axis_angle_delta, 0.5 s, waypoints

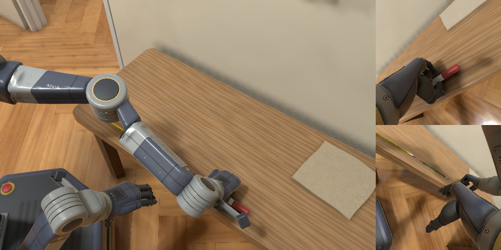R 367 -49 50, 0 1 -100, 82 57 0, 96, tips 15 -12 123, 21 106 124, 4 106 125, -13 107 122, -28 104 102. L 629 -45 -2, 0 0 -100, -71 -70 0, 4, tips 18 -33 106, 18 -59 108, 6 -45 63, -10 -43 56, -22 -42 51. Camera 487 -395 831, 7 60 -80, 99 -14 -2

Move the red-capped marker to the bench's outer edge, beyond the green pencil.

right position: 0.0 0.0 0.0; rotation: -0.99 -0.13 -0.05 0.1
left position: 0.1 0.0 -0.3; rotation: -0.29 -0.63 -0.72 0.2; gripper: 0.5; thumb: 0.0 0.1 0.0; index: 0.0 -0.1 0.0; middle: 0.0 0.1 0.0; ring: 0.0 0.0 0.0; little: 0.1 0.1 0.1
